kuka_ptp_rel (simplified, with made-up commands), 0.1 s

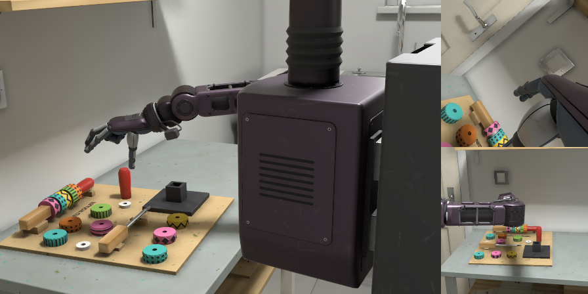R joints 78 65 -84 98 79 -22 -2, 599 -229 186, 45 15 -88, 71 55 45, 81, tips 13 -11 103, 20 89 104, 5 90 105, -8 34 55, -18 33 50. Torso joints 662. Base. Camera -188 607 541, 50 -82 -29, -86 -51 -2

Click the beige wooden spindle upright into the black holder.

PTP_REL {A1 0.52, A2 -0.92, A3 -1.71, A4 -1.54, A5 5.36, A6 -1.56, A7 1.55}
